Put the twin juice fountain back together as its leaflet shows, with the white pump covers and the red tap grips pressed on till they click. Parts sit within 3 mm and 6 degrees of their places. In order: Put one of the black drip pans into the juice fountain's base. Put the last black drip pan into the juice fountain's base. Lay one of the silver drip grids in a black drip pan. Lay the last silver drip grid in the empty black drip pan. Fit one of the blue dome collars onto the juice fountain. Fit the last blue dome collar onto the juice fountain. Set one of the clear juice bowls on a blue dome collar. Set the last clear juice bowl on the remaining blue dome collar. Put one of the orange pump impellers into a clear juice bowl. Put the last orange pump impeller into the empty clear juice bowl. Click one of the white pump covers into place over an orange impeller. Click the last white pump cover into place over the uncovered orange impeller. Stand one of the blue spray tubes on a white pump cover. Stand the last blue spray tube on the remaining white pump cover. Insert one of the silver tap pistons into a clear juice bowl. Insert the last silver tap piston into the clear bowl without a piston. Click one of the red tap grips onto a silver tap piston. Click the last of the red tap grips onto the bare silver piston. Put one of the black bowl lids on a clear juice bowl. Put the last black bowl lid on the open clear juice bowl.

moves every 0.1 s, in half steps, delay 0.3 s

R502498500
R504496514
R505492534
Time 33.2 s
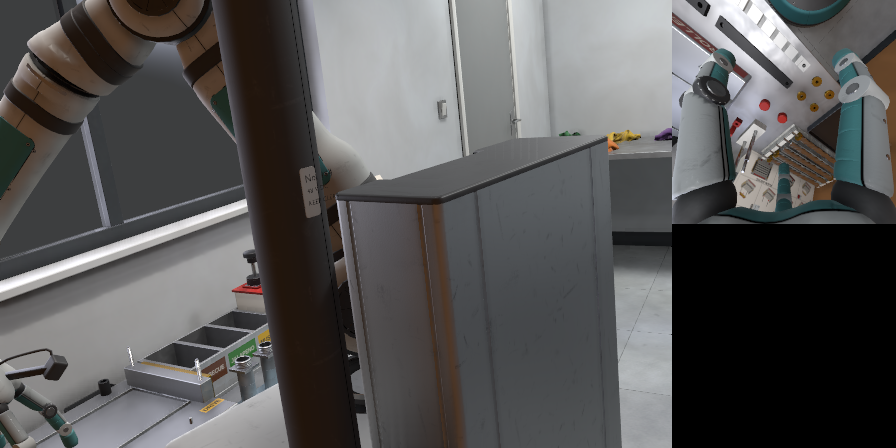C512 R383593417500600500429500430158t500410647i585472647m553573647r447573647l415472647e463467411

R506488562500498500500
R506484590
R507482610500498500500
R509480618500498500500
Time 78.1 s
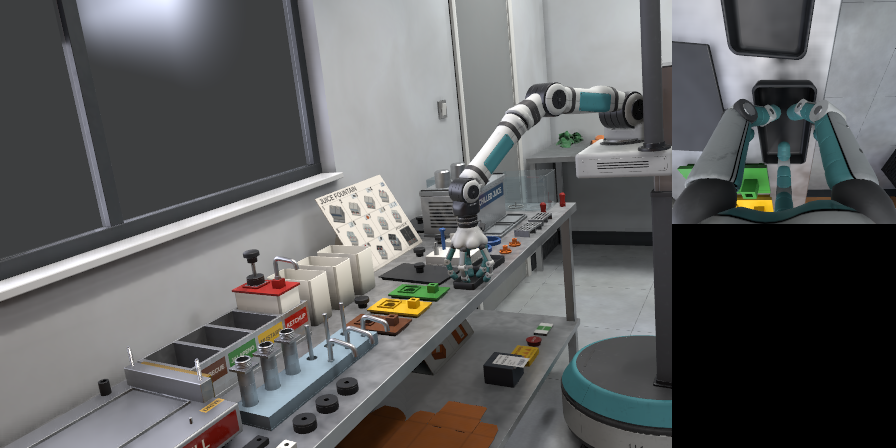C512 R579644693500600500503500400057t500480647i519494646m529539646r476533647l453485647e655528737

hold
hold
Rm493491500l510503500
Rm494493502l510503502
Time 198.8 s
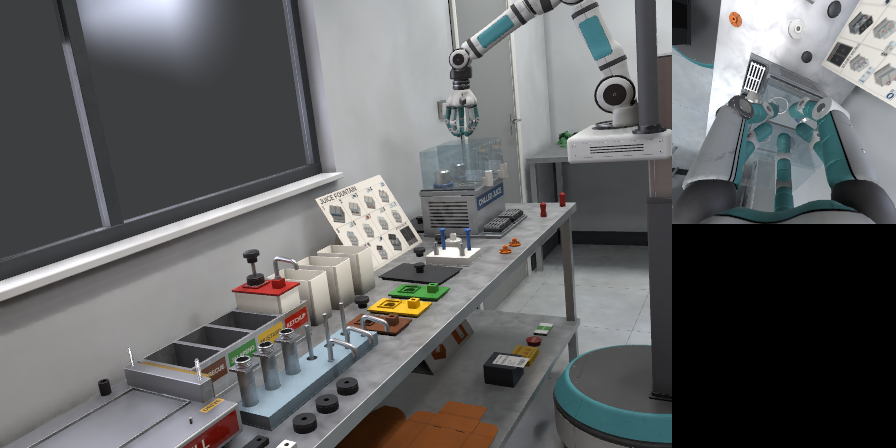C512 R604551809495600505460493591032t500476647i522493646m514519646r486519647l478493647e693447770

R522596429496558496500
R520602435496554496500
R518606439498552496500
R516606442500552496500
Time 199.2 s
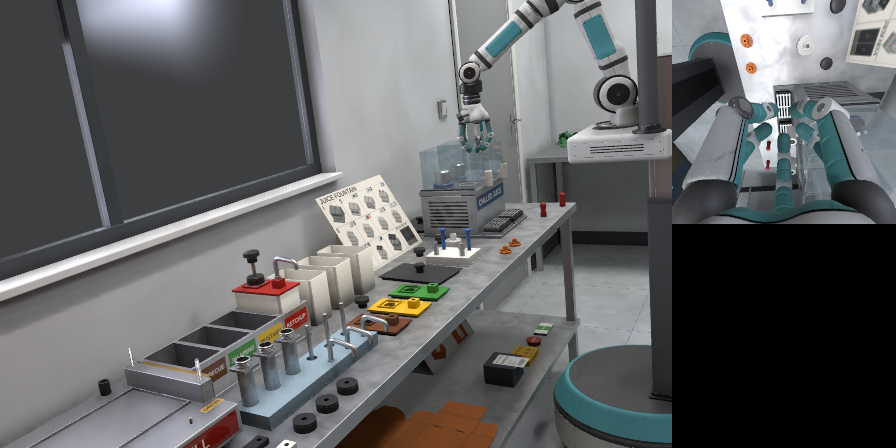C512 R610566788500600504507496600032t500476647i522493646m514519646r486519647l477493647e692447767

R518606441500552496500
R518606441500552496500
R518604443500552496500
R518600445500550498500
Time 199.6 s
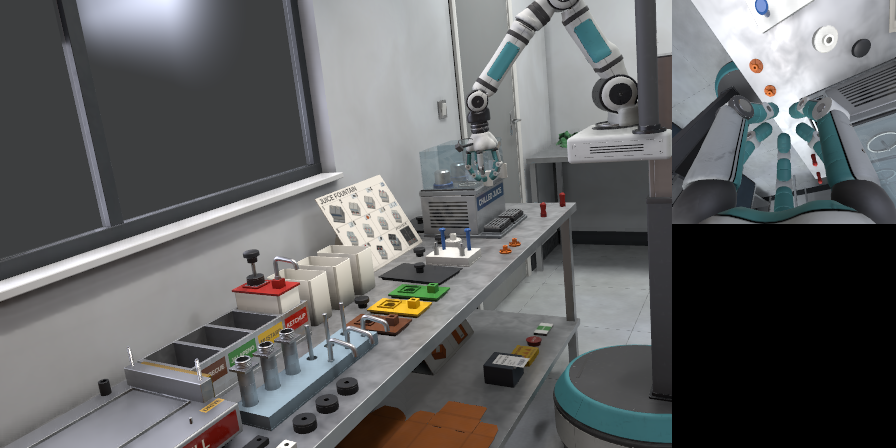C512 R613589774505600502545496589032t500476647i522493646m514519646r486519647l477493647e679452765

R517592450502546498500
R513568462502536498500
R509544476500524498500
R506520488
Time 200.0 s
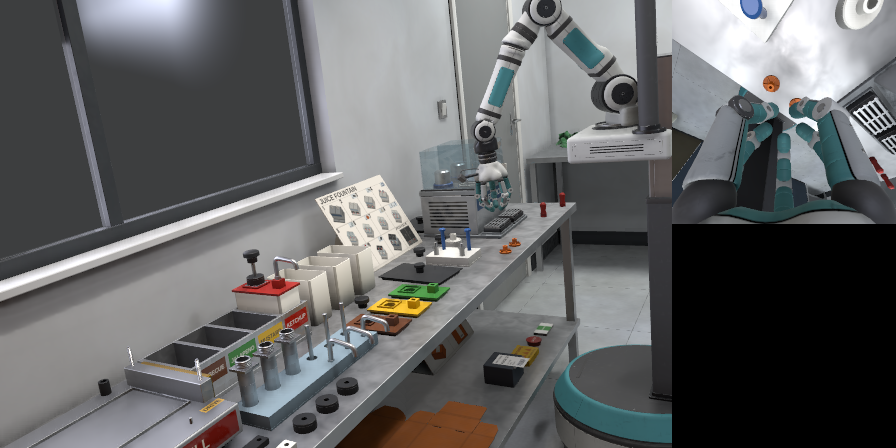C512 R617613762509600500576493565032t500476647i522493646m514519646r486519647l477493647e662462761

hold
R502498500500500502500
hold
hold
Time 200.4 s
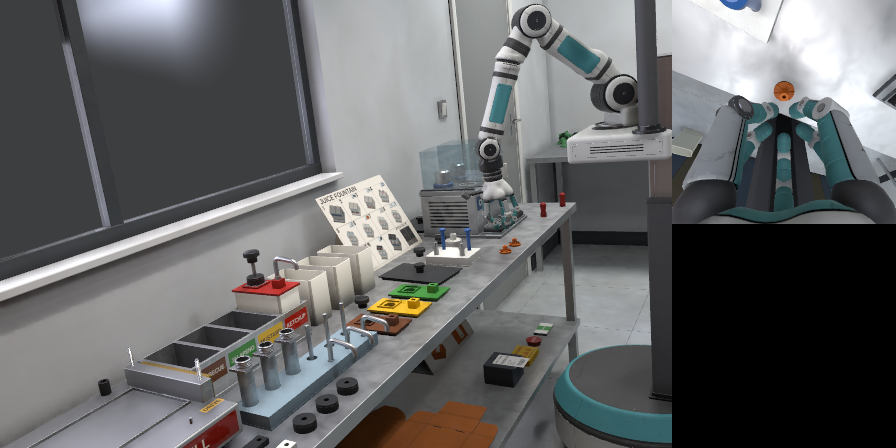C512 R618624755511599499587491549032t500476647i522493646m514519646r486519647l477493647e654469758

hold
hold
R506520502
R510544502
R508564500
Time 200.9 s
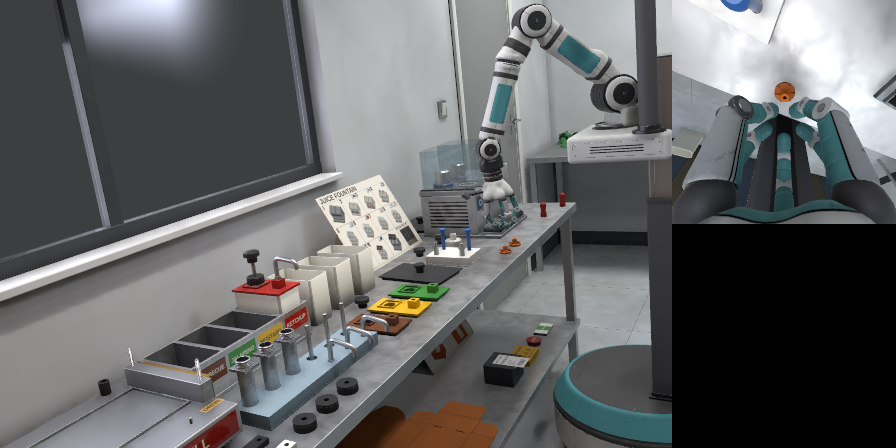C512 R618624755510599499587492549032t500476647i522493646m514519646r486519647l477493647e654469758

R504572500500500500500
R502560500
R502540502
R502518502
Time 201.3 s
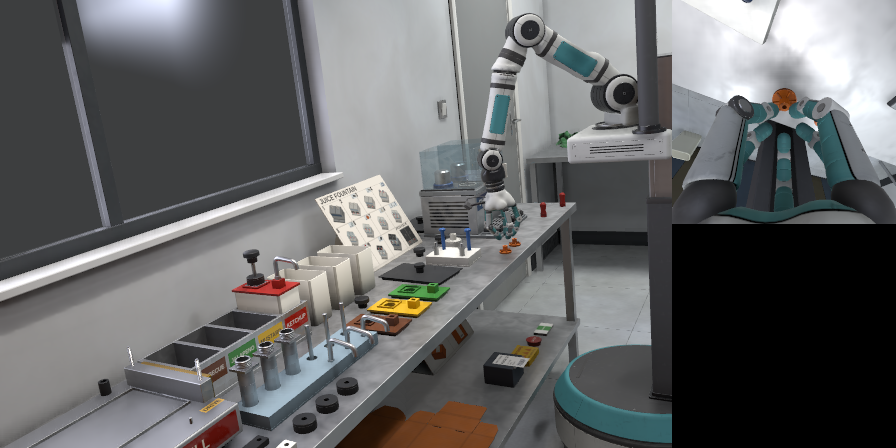C512 R619635755511599499587491549032t500476647i522493646m514519646r486519647l477493647e649475758

hold
R502498500
hold
Rt500502500i499500500m499499500r501499500l502501500
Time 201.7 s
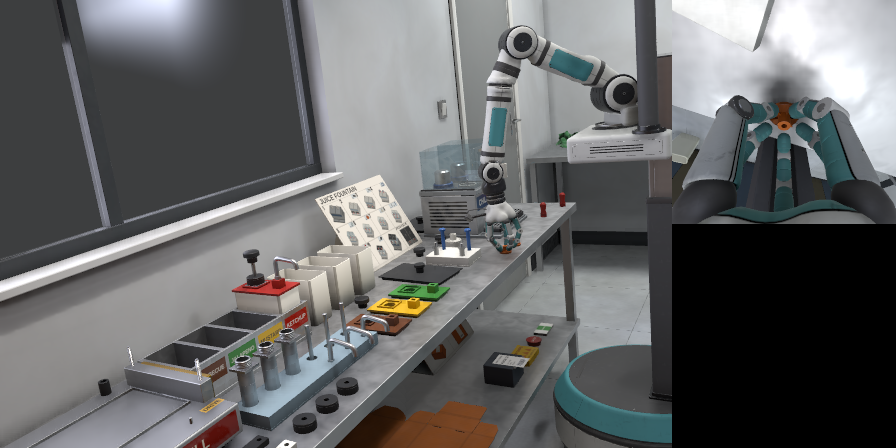C512 R619643756511599499587491549032t500476647i522493646m514519646r486519647l477493647e643483758

Rt500505500i496501500m497496500r503496500l505502500
Rt500508500i492502500m495494500r505493500l508503500
Rt500510500i490503500m494491500r507491500l510503500
Rt500505500i495502500m497496500r503495500l505502500
Rt500505500i495502500m497496500r504495500l506502500
Rt500502499i497501498m498497498r503497498l504501498
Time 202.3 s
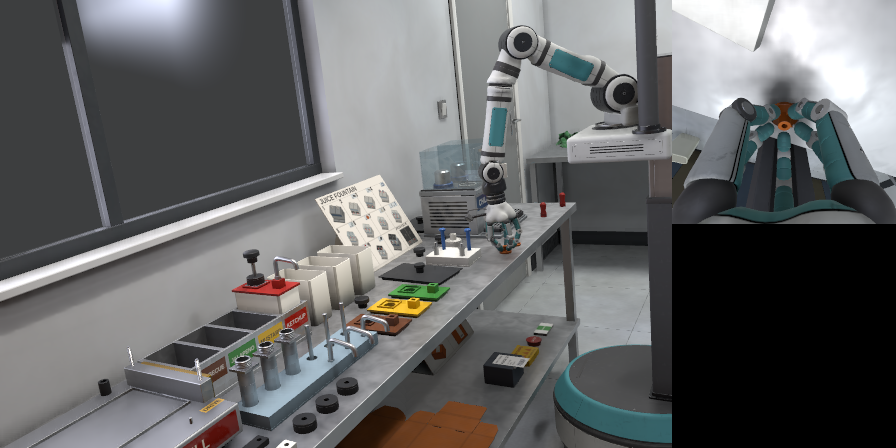C512 R619643756511599499587491549025t500480647i520494647m512517647r488517647l481494647e643483758

Rt500507496i490503494m494492494r507491493l510503494
Rt500511493i484505490m490486490r510486489l516505489
Rt500512492i482506488m490486489r511485488l517505488
Ri483506489m490487490l516505489
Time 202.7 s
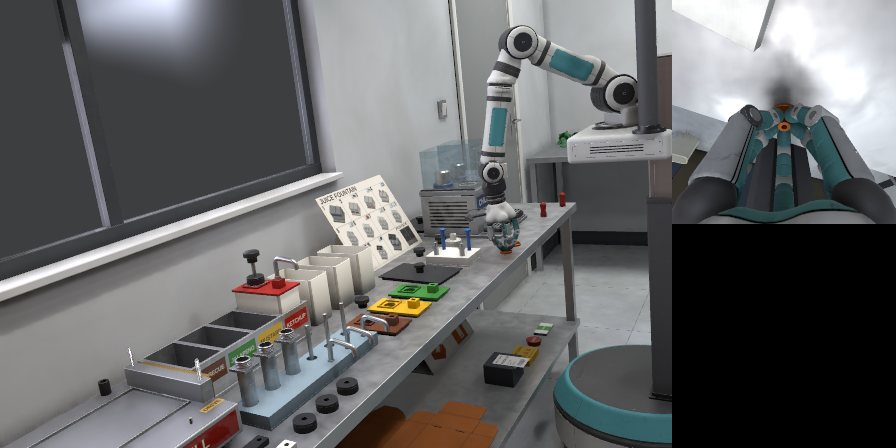C512 R619643755511599499587491549013t500486647i514495647m509512647r492512648l487496648e643483758

Rl516504490
Rt500511494r510487490
hold
hold
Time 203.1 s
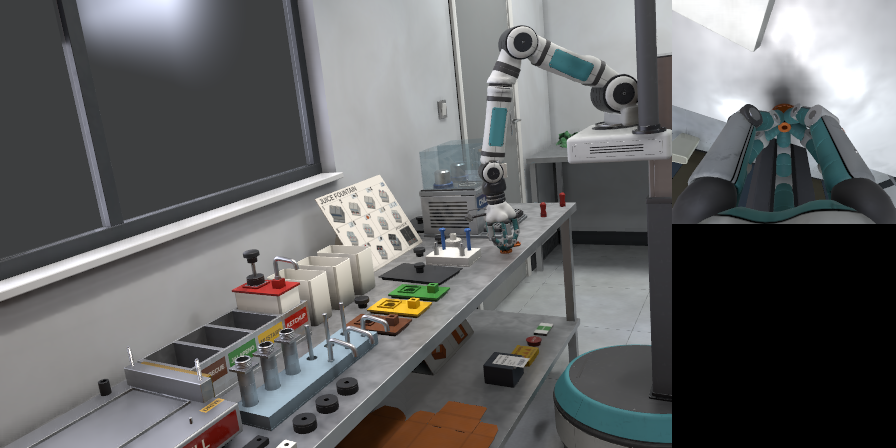C512 R619643756511599499587491549010t500487645i513495646m508510646r492510646l488497646e643483758

R502476500
R502452502
R504430506
R504420514500498500500
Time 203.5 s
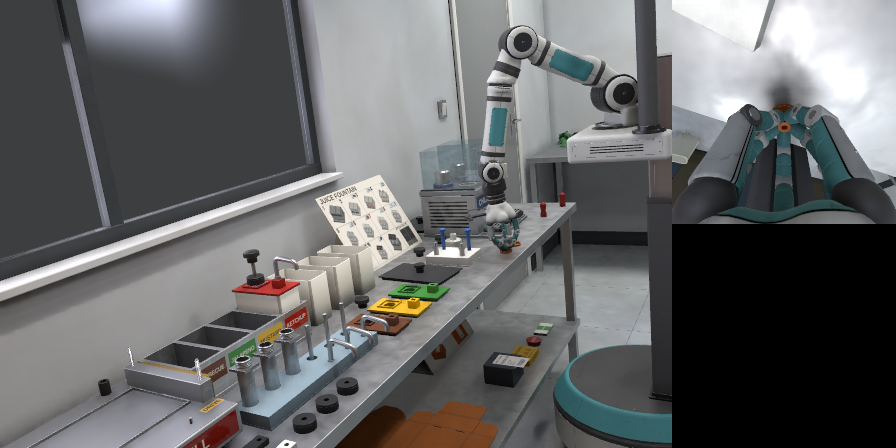C512 R619643756511599499587491549010t500487646i513495646m508510646r492510646l488497646e643483758

R503420530498492500500i484507489l516503490
R503428546498488500500
R503432554498486502500
R504430556500486502500
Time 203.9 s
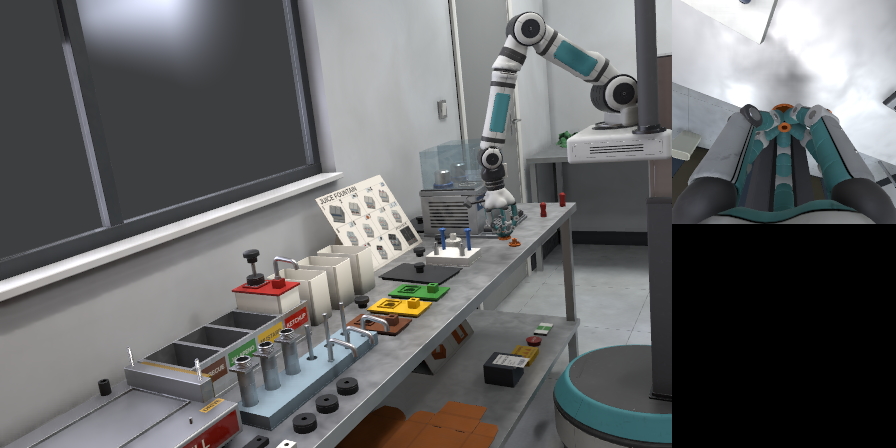C512 R619629757510599499586492550010t500487646i513495646m508511646r492510646l488497646e651472759

R504430556500488500500
R504432556500488500500
R504432556498486502500
R504432556498486502500r511488490l516502490
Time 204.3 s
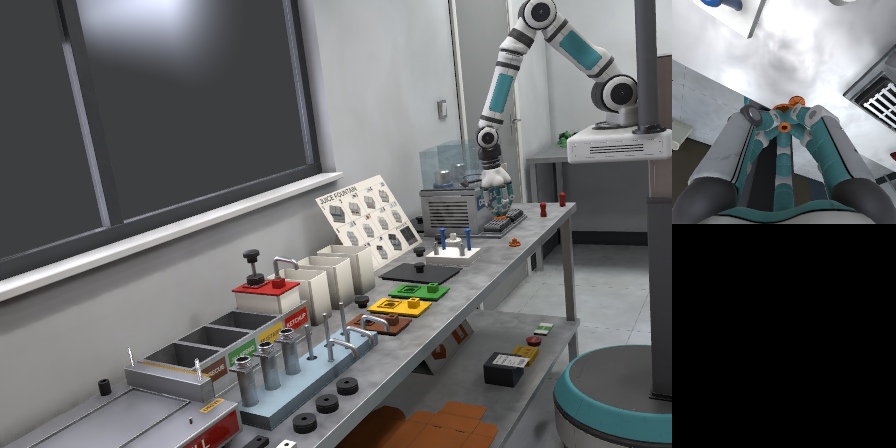C512 R620614768509600499581494558010t500487646i513495646m508511646r492510646l488496646e663462765

R504432556500486500500
R504430556500486500500
R504430556500486502500
R504432556500488502500
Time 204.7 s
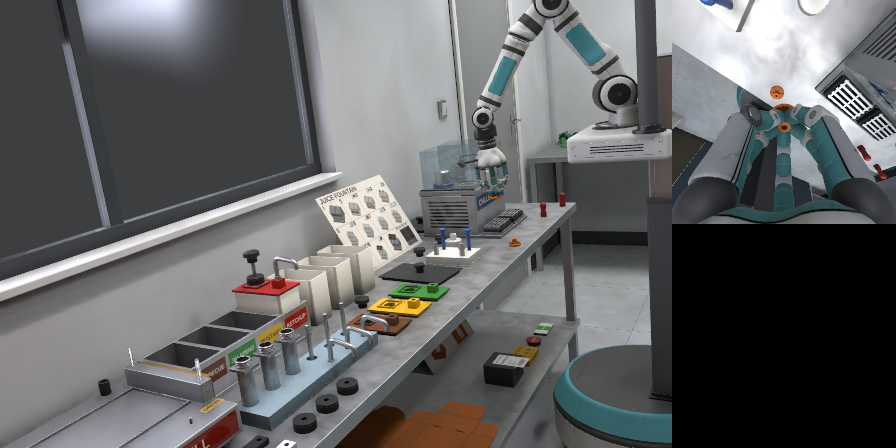C512 R620599780508600498575496566010t500487646i513495646m508511646r492510646l488496646e674454769

R504432556500488500500
R504432556500486500500
R504432556500486502500
R503432554498486502500
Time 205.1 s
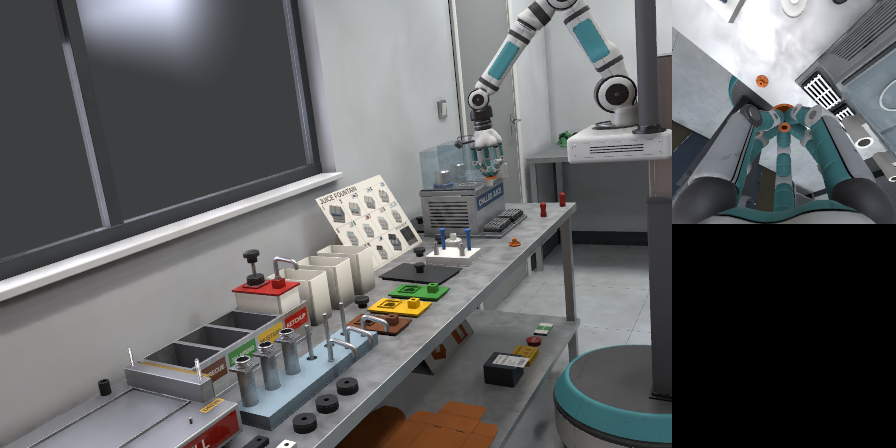C512 R620584792507600498568497573010t500487646i513495646m508511646r492510646l488496646e685450771

R504430556498488500500
R502434558500492500500
R490448564502508500500
R476464571502526498500
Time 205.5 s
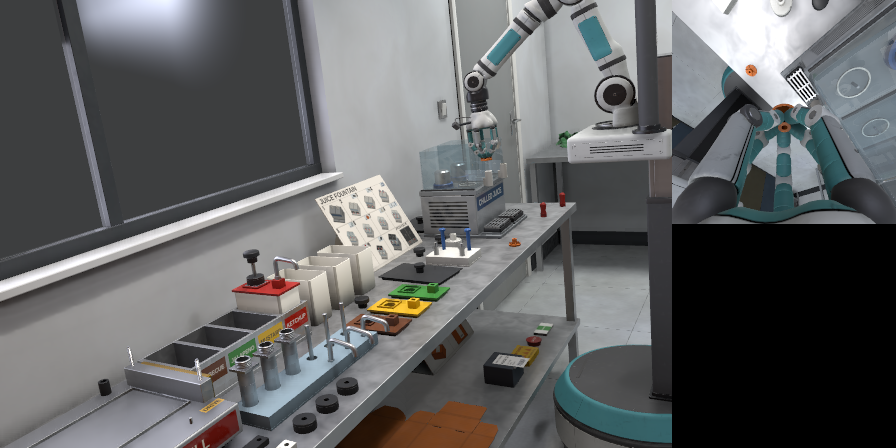C512 R620569804505600498560498580010t500487646i513495646m508511646r492510646l488496646e692447772

R464478575504538498500
R460486575504544498500
R466492565504542498500
R472500555504536498500
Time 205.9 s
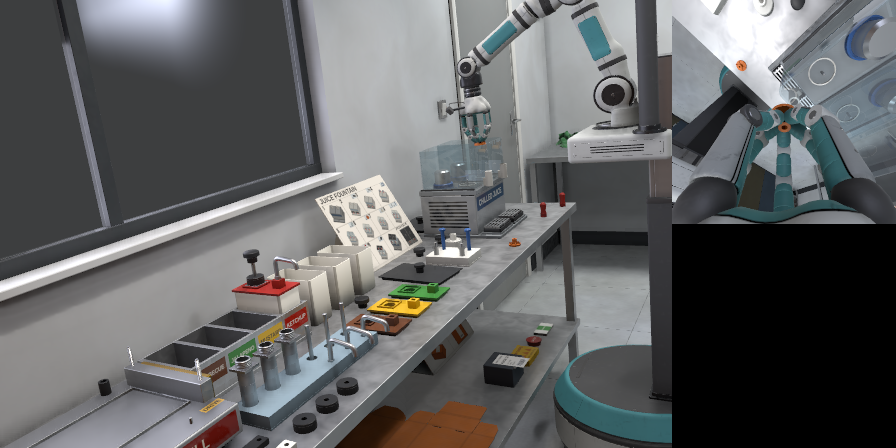C512 R618558818506600498564498577010t500487646i513495646m508511646r492510646l488496646e692448775

R483522534504524500500i483507489r512488490
R494548516502512500500
R500572504
R502590500
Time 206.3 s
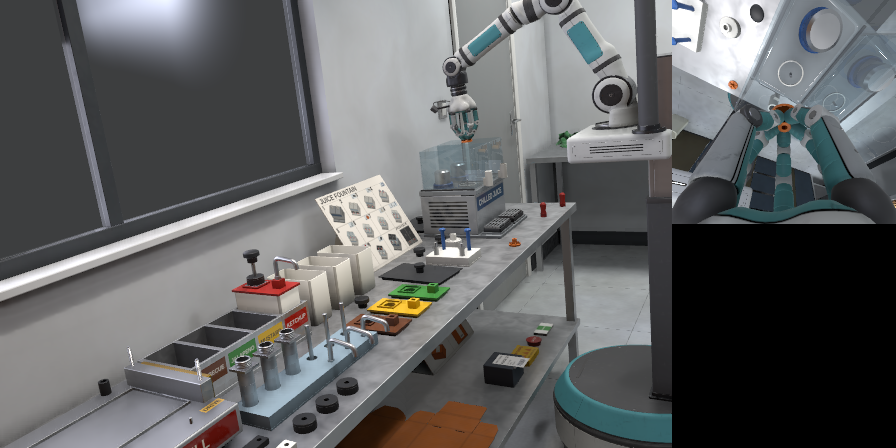C512 R609557833507600498584495554010t500487646i513495646m508511646r492510646l488496646e683453783

R502596500
R504592500
R504572500
R504548500
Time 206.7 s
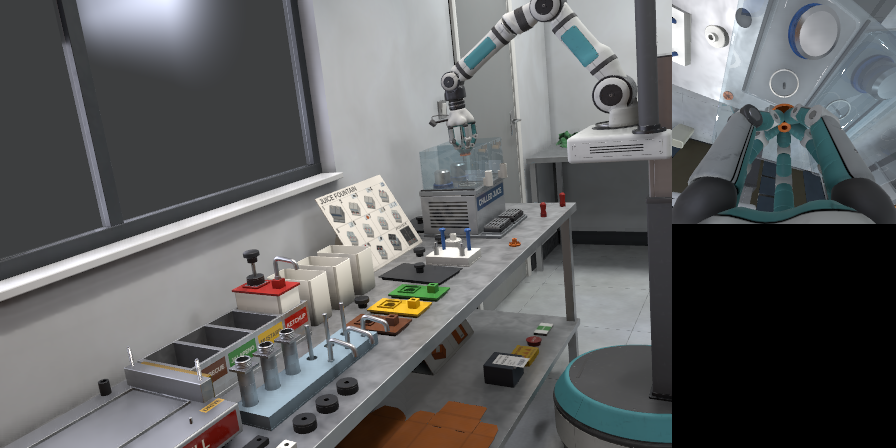C512 R608574835508600499587494549010t500487646i513495646m508511646r492510646l488496646e675459789

R504524500
hold
R502498500
hold
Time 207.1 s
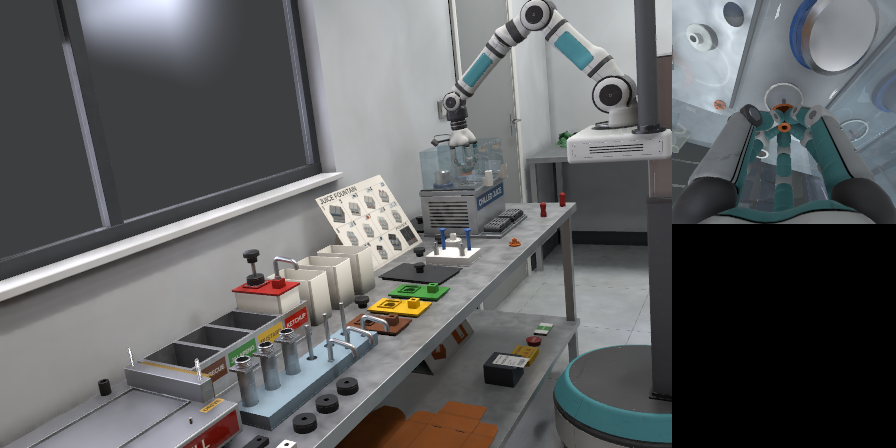C512 R608589835508600499587494549010t500487646i513495646m508511646r492510646l488496646e670463792

hold
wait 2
R502508498504500504500
R502520498506500508500
R502524498
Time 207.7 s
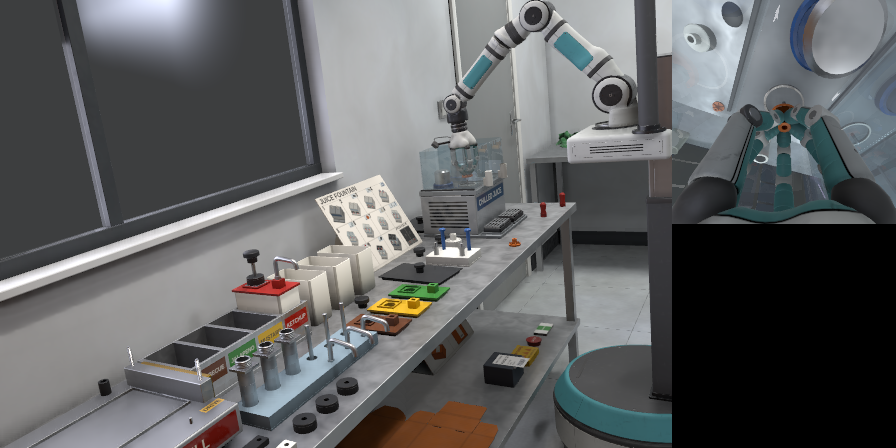C512 R608589835507600499587494549010t500487646i513495646m508511646r492510646l488496646e670463792

R504524500502500502500
R504524500
R502520500t500512493r512489490l515502491
R502510500
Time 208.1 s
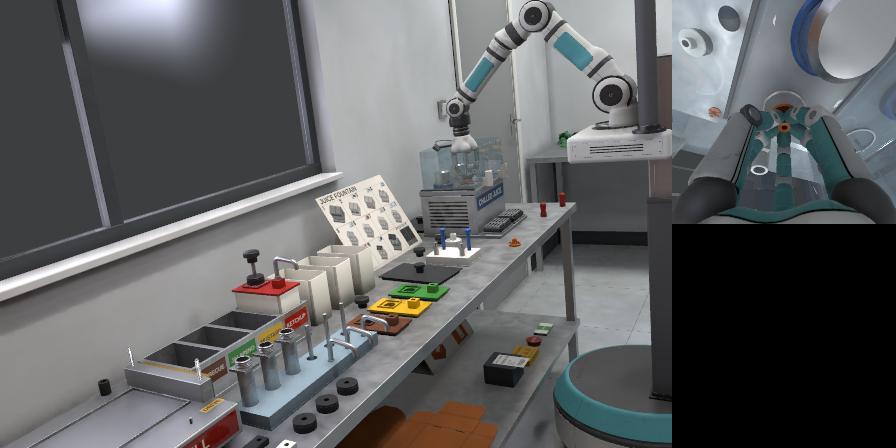C512 R608594834504600502587496549010t500487646i513495646m508511646r492510646l488496646e670463791

hold
hold
Rt500506497i491504495m495493496r506494496l508501496
Rt500501500i499500500m500499500r500499500l501500500
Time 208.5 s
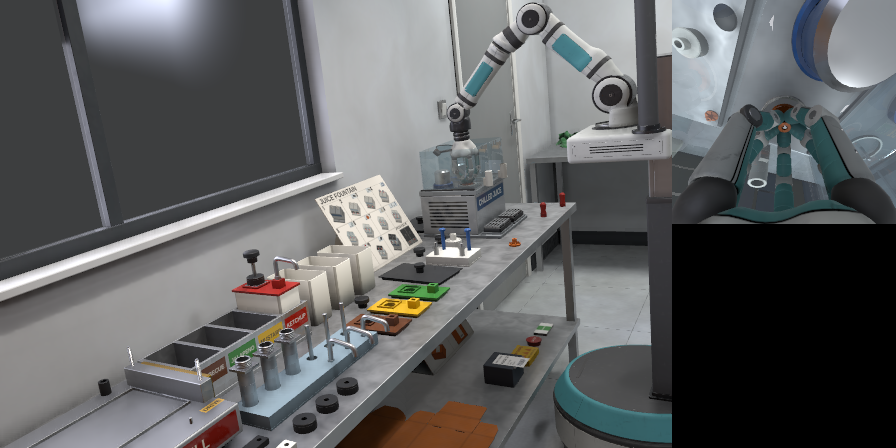C512 R608597834504600502587495549010t500487646i513495646m508511646r493510646l488496646e668465792

Rt500499500i501500500m500501500r500501500l499500500
Rm500501500r500501500
Rt500499499i501500499m500501499r500501499l499500499
Rt500499499m501501499l499499499
Rt500497499i503499499m502502499r498502499l497499499
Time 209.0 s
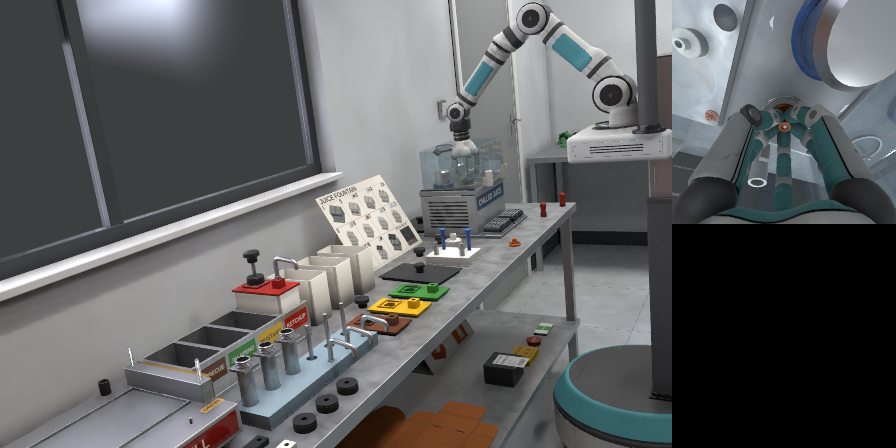C512 R608597834504600502587495549013t500486646i515495647m509512646r492511647l487496646e668465792

Rr498502500l498499500
Rt500498500i502499500m501501500r499502500
Rt500499501i501500501m500501501r499502501l498499501
Rt500499501m500501501
Rt500499501l498499501
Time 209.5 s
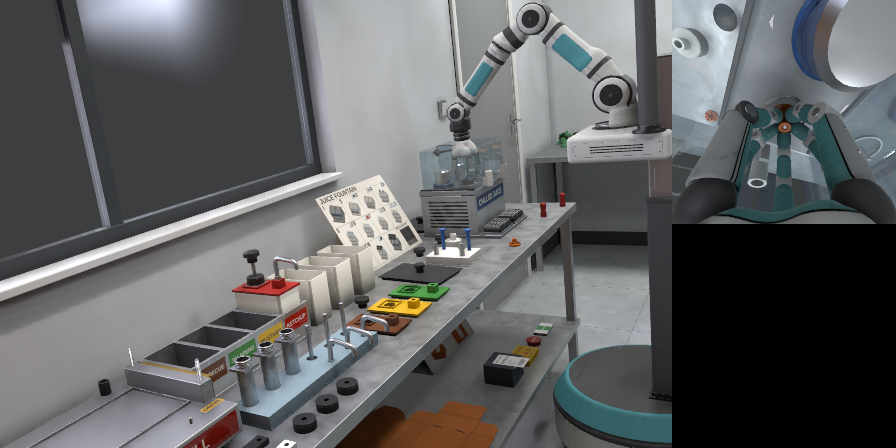C512 R608597834504600502587495549019t500483645i517494645m511514645r490514646l484495645e668465792

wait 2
R504478500t500496500i504499500m503503500r497503500l496499500
R504452500t500494500i505498500m503505500r496505500l495498500
R502420500t500495500r497504500
R502398500
R502384500
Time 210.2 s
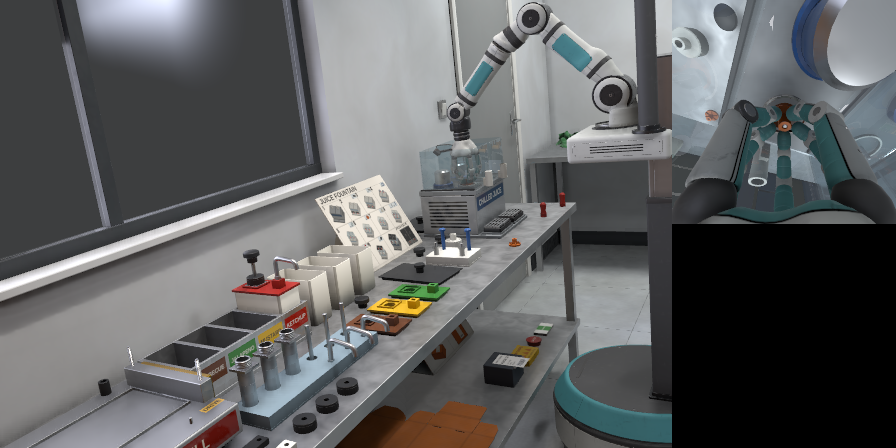C512 R608596834504600502587495549022t500481646i518494646m511515646r489515646l482494646e669464792

R504386500i501500500
R510406492
R517428480
R535450455498500498500
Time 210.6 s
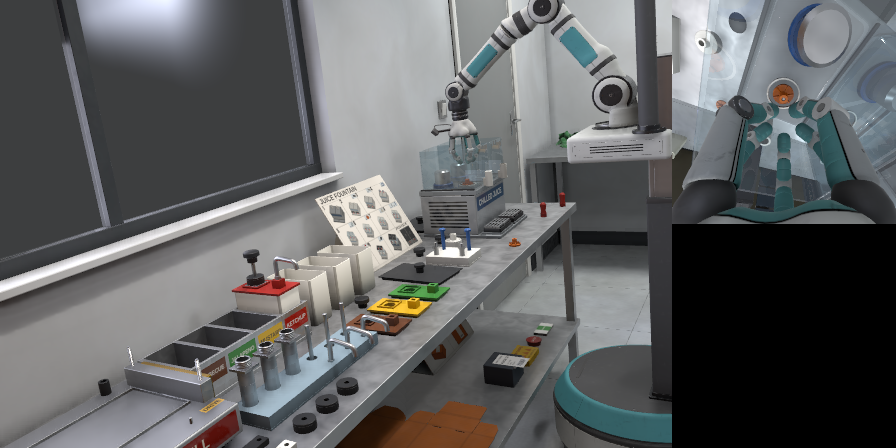C512 R608575834504600502587496549032t500476646i522492646m514520646r486519646l478492646e677457786

R552466433
R564478416500500498500
R565488408500500496500
R559514408498500496500
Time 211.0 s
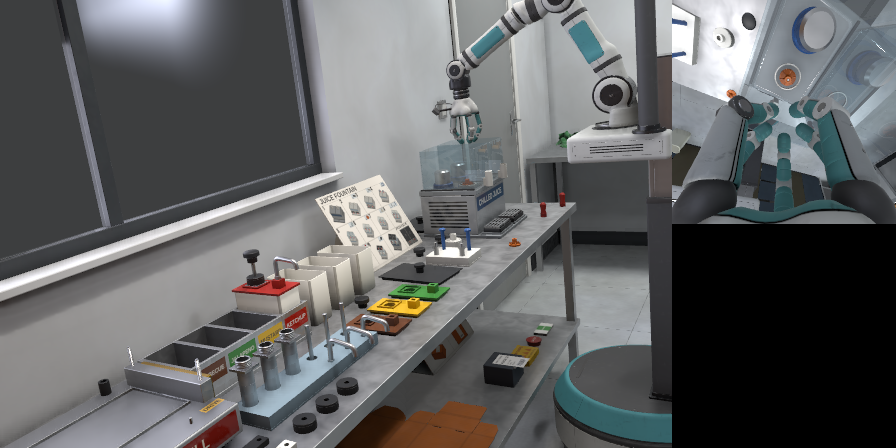C512 R612559829504600502587496549032t500476646i523492646m514520646r486519646l478492646e687450779

R548542413
R536570419496500498500
R526590429496500496500
R516602440
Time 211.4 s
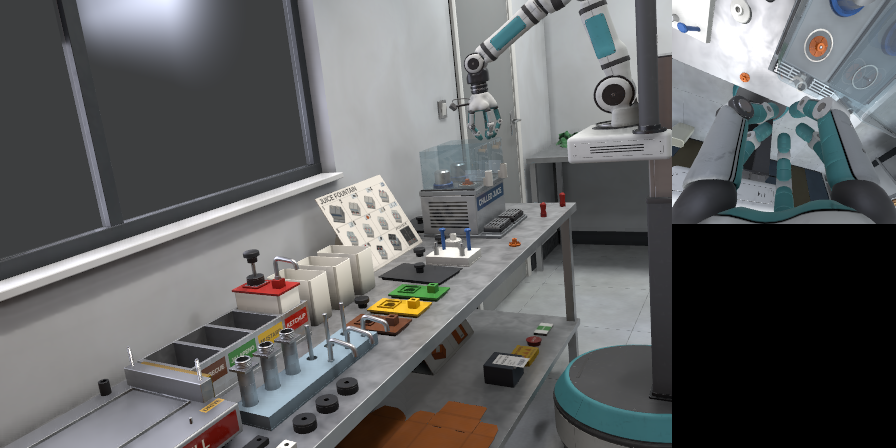C512 R625557810506600502587494549032t500476646i523492646m514520646r486519646l478492646e701445769

R509606446498500498500
R505608450
R503610454498500500500
R503612454498500500500
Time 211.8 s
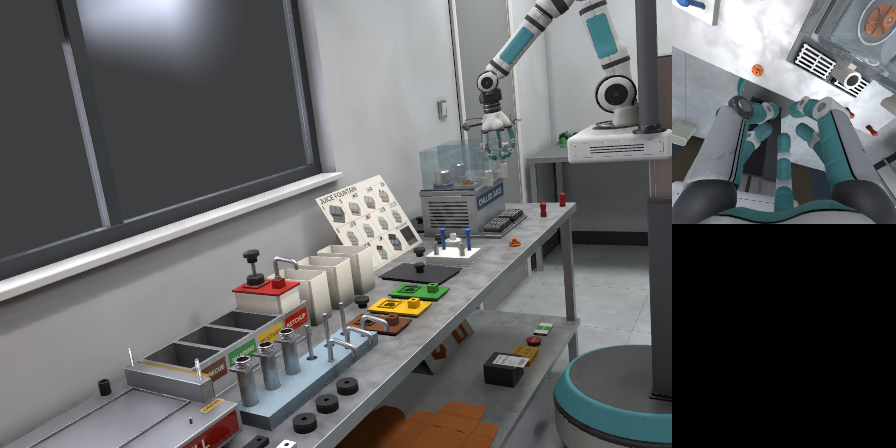C512 R630576794508600501587493549032t500476646i523492646m514520646r486519646l478492646e697446768

R503610454498500500500
R503604458498500500500
R503594462
R503572470
